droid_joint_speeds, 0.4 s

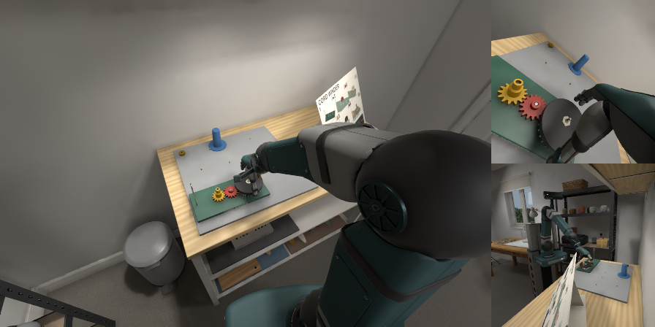R joints -11 1 132 10 0, 490 97 73, -1 0 -100, 98 18 -1, 96, tips 15 -16 121, 21 110 122, 4 111 123. Torso joints 476. Base. Camera 21 164 630, 70 -8 -71, -11 -99 0

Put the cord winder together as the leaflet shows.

[0.12, -0.29, 0.21, 0.06, -0.02, 0.00, 0.000, 0.000, 0.000, 0.000, 0.000, 0.000, 0.000, 0.000, 0.000, 0.000, 0.000, 0.000, 0.000]
